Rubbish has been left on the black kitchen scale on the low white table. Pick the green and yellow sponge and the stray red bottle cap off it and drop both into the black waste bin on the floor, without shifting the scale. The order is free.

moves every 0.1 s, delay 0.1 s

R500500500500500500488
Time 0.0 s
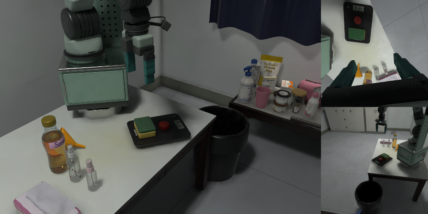C532 R487596450502600500557499418094e446490503

R500502501500502500500
R501504503500505499500
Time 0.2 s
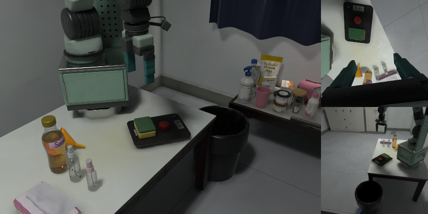C532 R487597450502600500557499418094e446490503

R502507506499509498500
R503511508499513497500
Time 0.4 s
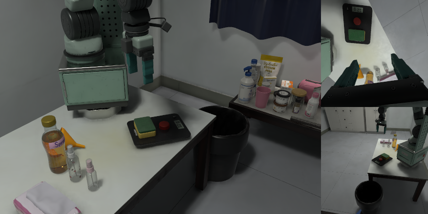C532 R487598451503600499553498415082e446490503

R503515509499516497500
R503517509499517497500
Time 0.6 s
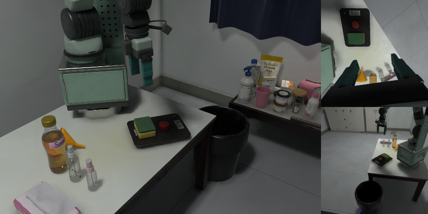C532 R488600453505600498543496410082e446490504

R503518508499518496500
R503518507499519496500
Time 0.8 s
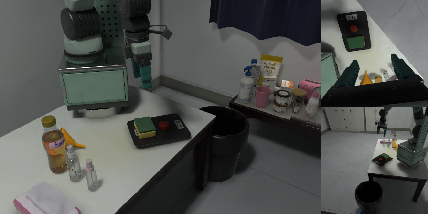C532 R489604455507600496531494405082e447490504

R503518506499519496500
R503519506498519496500
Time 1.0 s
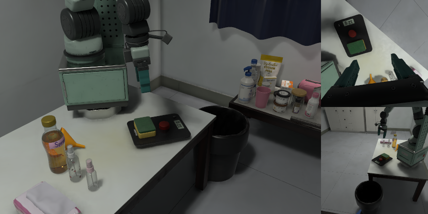C532 R489607456509599495520493402082e448491504

R503520506498519496500
R503519506499518496500
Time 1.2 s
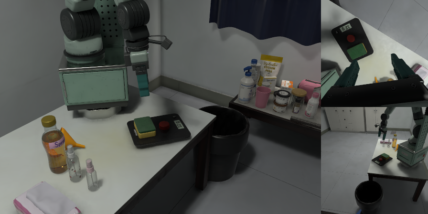C532 R490613458511599492502491400082e450491503

R503519506499518496500
R502520505499519496500
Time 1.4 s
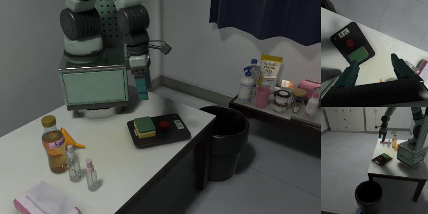C532 R491617459513599490488491401082e452492502

R502519505499519496500
R502519505499519496500
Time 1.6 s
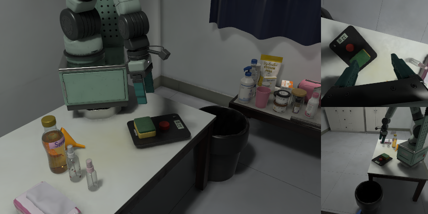C532 R491621460514598487474491404082e455493501

R502519505498519496500
R502520505498518496500
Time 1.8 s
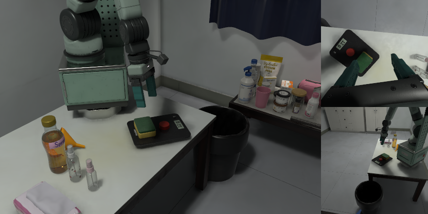C532 R492625461515598484460491409082e458495500

R502520505499518496500
R501520505499519496500
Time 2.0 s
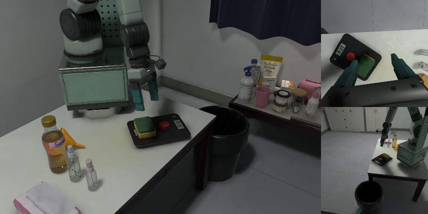C532 R492629462516597481448491415082e462497499

R501519505499519496500
R501519504499518496500
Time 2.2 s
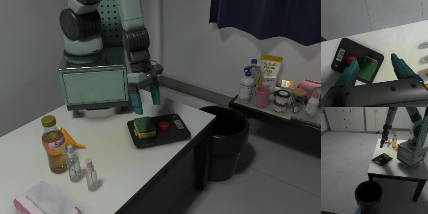C532 R492633463515596478439492421082e465499496

R500520504499519496500e509515480
R500520505499519496500e505516475
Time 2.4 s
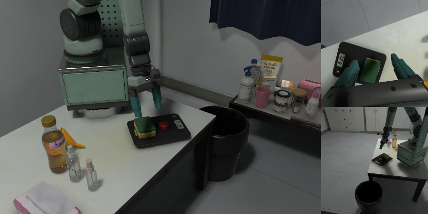C532 R492638464515596475426494433082e468502493

R500519505499519497500e504518474
R500519505499518497500e503520472
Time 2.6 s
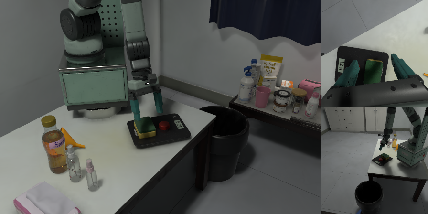C532 R492641465514595473419495442082e469505488

R500518505499517496500e502521472
R499517505499516496500e500522472
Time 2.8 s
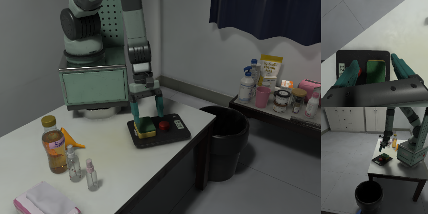C532 R492646466512595470410497457082e470509482

R499515504499511498500e499521475
R499514504499507499500e498521476
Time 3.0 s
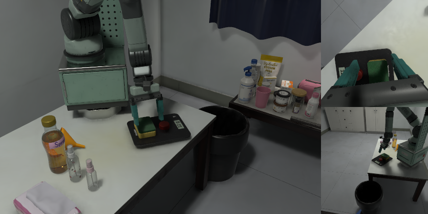C532 R492650467511594468406499467082e470514477

R499510503e498515483
hold
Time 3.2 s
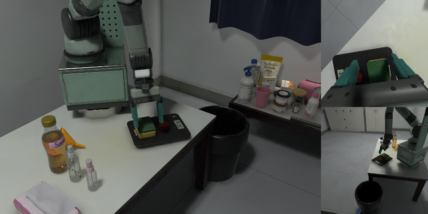C532 R492653468510594467404500471082e470519471

hold
R500502500
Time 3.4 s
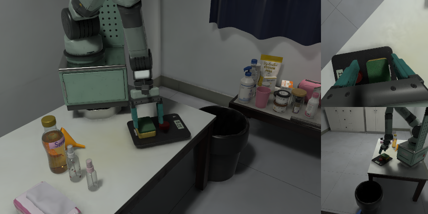C532 R492653468510594467404500471082e470520470

R498509503e498513488
R497517505e497524477
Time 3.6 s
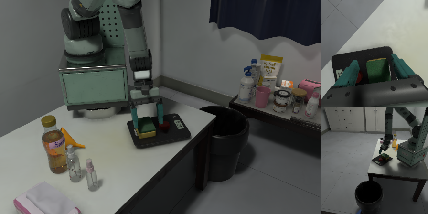C532 R492654468510594467404500470082e470521469

R496521507e497532473
R497522507e496534474
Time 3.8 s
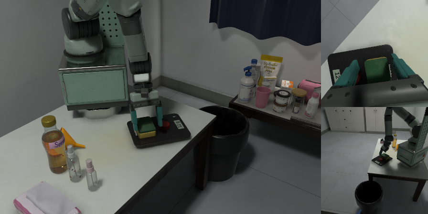C532 R491658469510594467404500470082e469525465

R498517506e496528480
R499511503e497518488
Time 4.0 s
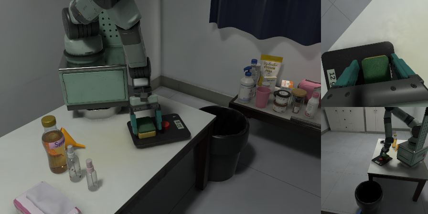C532 R490663471510594467404500470082e468533459

R499505501e498509494
hold
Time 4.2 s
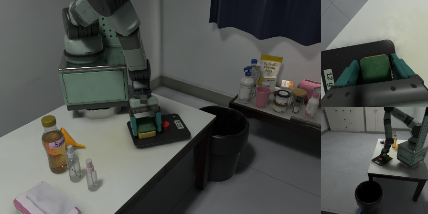C532 R490665471510594467404500470082e468537456

R500500500
hold
R500500500500501500469
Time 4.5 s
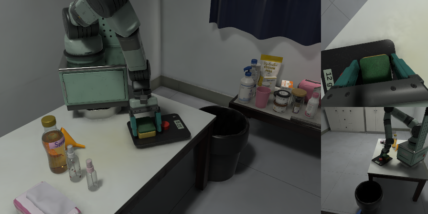C532 R490665471510594467404500470082e468538456

hold
hold
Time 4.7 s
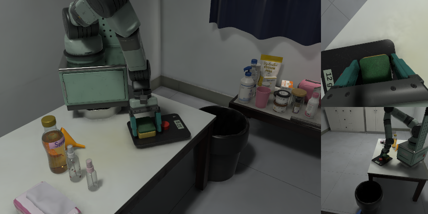C532 R490664471510594467404500471080e468538456

hold
hold
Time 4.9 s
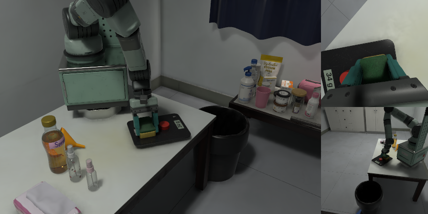C532 R490664471510594466404500471055e468538456

hold
hold
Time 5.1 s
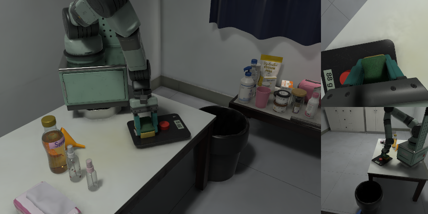C532 R490664471510594466404500471054e468538456

R500500500500500500497
hold
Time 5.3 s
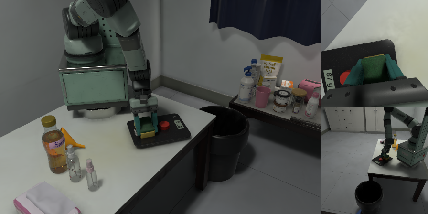C532 R490664471510594466404500471053e468538456

hold
hold
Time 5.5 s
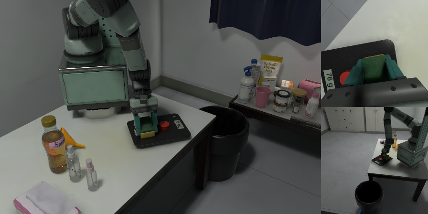C532 R490664471510594466404500471053e468538456

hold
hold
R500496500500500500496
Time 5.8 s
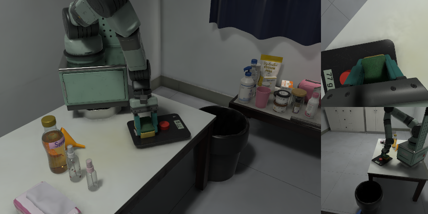C532 R490664471510594466404500471053e468538456

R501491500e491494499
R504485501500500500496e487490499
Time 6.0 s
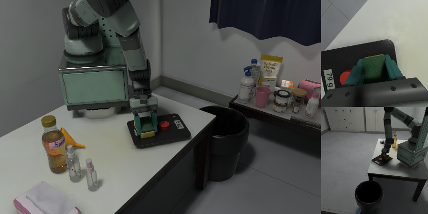C532 R490664472510594467404500471051e468537456

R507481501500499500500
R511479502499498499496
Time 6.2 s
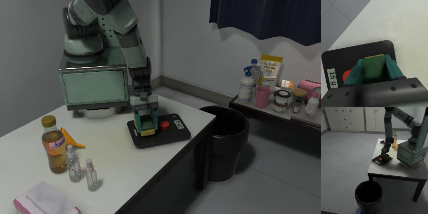C532 R491661472510594466404500471056e465535456

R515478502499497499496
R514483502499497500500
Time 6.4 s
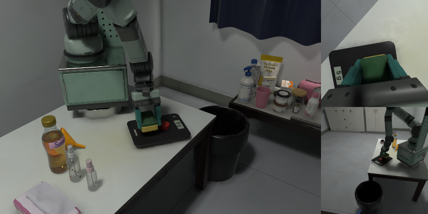C532 R493656472511593466405500470063e464530458

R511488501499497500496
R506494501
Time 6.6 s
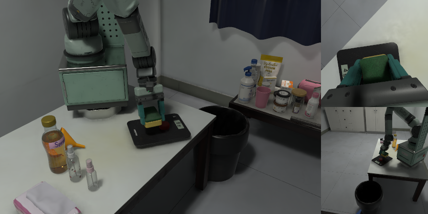C532 R496652472512593466405500468065e465526462

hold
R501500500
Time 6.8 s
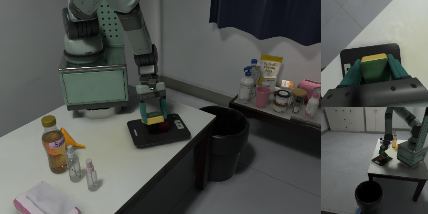C532 R497651473512593465406500466065e465524463

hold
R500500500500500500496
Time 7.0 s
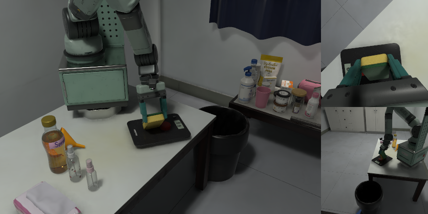C532 R497651473512593465406500466061e465524463

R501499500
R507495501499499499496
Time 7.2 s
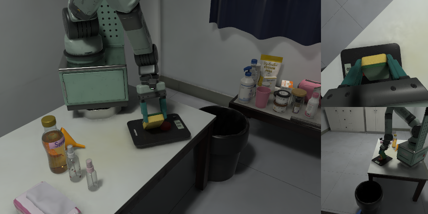C532 R497651473512593465406500466061e465524463

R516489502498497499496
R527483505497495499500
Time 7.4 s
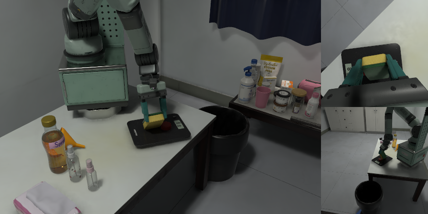C532 R499650473513593465406500466058e465524464

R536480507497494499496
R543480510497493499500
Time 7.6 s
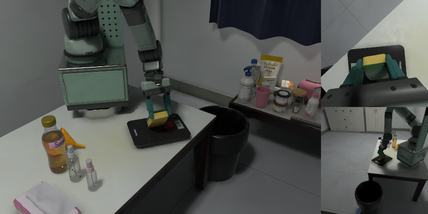C532 R504646474515592464407500462056e467521467

R548481513496492498496
R551483515496492498500
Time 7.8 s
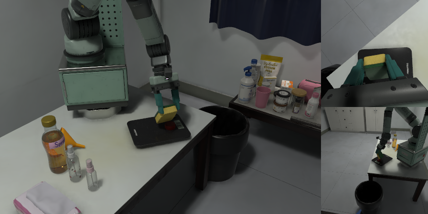C532 R513642476518591462409500458053e471518472

R551486516496492498496
R552488519496491497500
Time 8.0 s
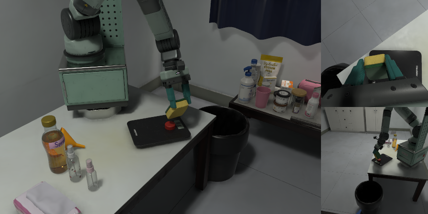C532 R521639478520590461411500454051e475517477

R551490522496491497496
R550493523496492497500e524513512
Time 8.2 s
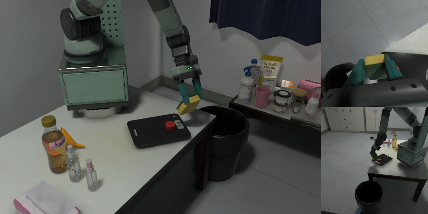C532 R535636483525588460415500447049e480518481

R551496526496492497496
R548499528496491497500
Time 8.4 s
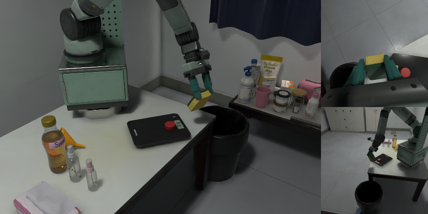C532 R546634488530586459419500442047e485521483

R546502531497491497496
R544506534497491496500
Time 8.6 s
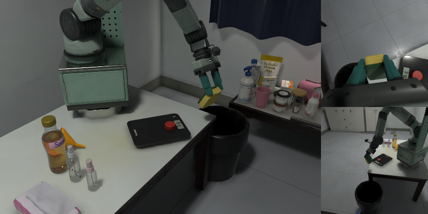C532 R556634494534584458423500437046e491524487

R542509536497492496496
R537514539496492496500
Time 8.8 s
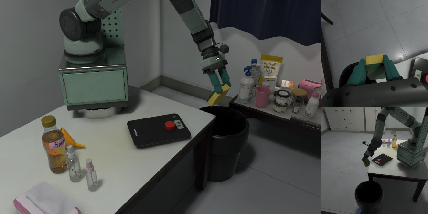C532 R566635502538583459427500432044e497529491

R531519540496491496496
R526524542497491496500
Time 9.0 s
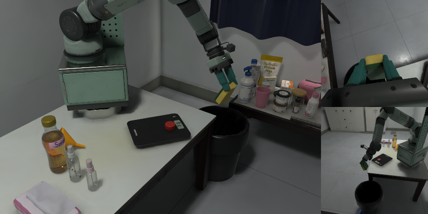C532 R574637510543581459431500428043e503534497

R520528541498492496496
R513534540497492496500
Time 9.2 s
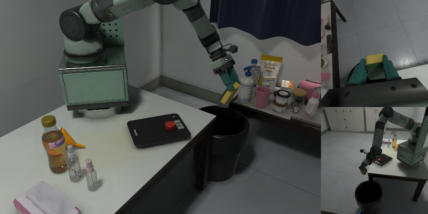C532 R579641517546579460435500424041e508540502

R508539538497491496496
R504542533498491496500
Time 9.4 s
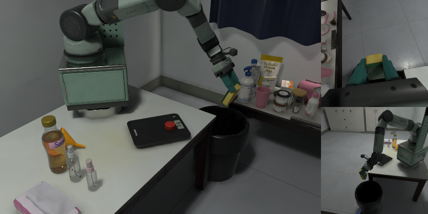C532 R583650528552576462441500420040e512548509

R501545528498491496500
R498549524498491496496
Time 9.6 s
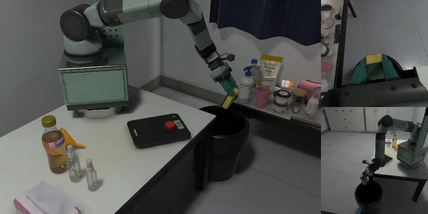C532 R584658535556574464446500416039e516555513

R498550519498492496496
R498547513498493496500
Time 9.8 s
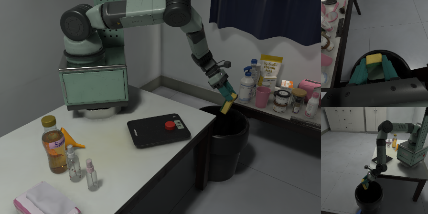C532 R584669541561572466452500412038e518564517

R498541508499493496500
R499531504499495497496
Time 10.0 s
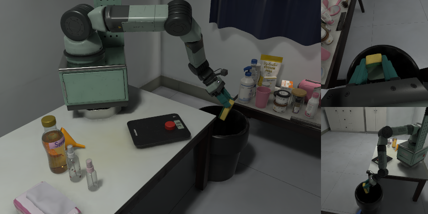C532 R583679544564570468456500410038e519573521

R500522502499496498500
R500511501500498499505
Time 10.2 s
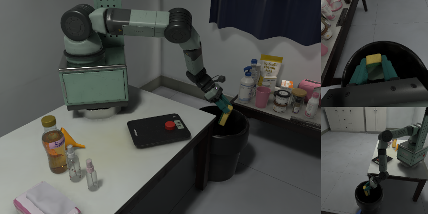C532 R583686545567568471460500408037e519580522

R500504499
R500501499500500500505
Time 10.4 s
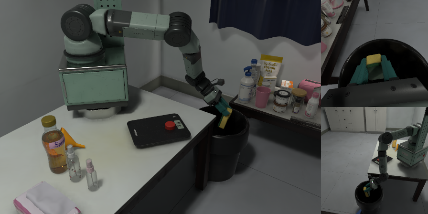C532 R583689545568567472462500408035e519583522

hold
R500500500500500500540
